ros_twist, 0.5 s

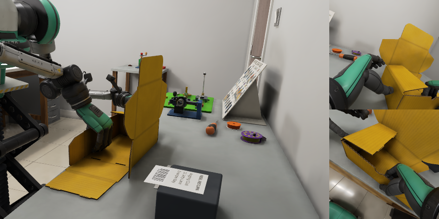R 461 -55 16, -19 12 -98, 98 12 -17, 0, tips 16 39 124, 21 52 123, 4 50 123, -12 48 120, -28 53 109. L 538 117 79, 35 -87 -35, -89 -20 -40, 78, tips 15 -1 125, 21 -93 126, 4 -95 125, -13 -95 122, -28 -96 106. Base. Camera 818 -753 344, -21 94 -26, 97 24 8

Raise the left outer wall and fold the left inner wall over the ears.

right_twist: {linear: {x: 0.000, y: 0.000, z: 0.000}, angular: {x: 0.00, y: 0.00, z: 0.00}}
right_gripper: {position: 0.000}
right_thumb: {thumb_x: 0.000, thumb_y: 0.000, thumb_z: 0.000}
right_index: {index_x: 0.000, index_y: 0.000, index_z: 0.000}
right_middle: {middle_x: 0.000, middle_y: 0.000, middle_z: 0.000}
right_ring: {ring_x: 0.000, ring_y: 0.000, ring_z: 0.000}
right_little: {little_x: 0.000, little_y: 0.000, little_z: 0.000}
left_twist: {linear: {x: -0.013, y: -0.021, z: 0.021}, angular: {x: 0.32, y: -0.53, z: -0.38}}
left_gripper: {position: 0.043}
left_thumb: {thumb_x: 0.001, thumb_y: -0.026, thumb_z: -0.004}
left_index: {index_x: 0.000, index_y: 0.017, index_z: -0.002}
left_middle: {middle_x: 0.000, middle_y: 0.012, middle_z: -0.002}
left_ring: {ring_x: 0.000, ring_y: 0.003, ring_z: 0.000}
left_little: {little_x: 0.000, little_y: 0.003, little_z: 0.000}
cmd_vel: {linear: {x: 0.000, y: 0.000}, angular: {z: 0.000}}
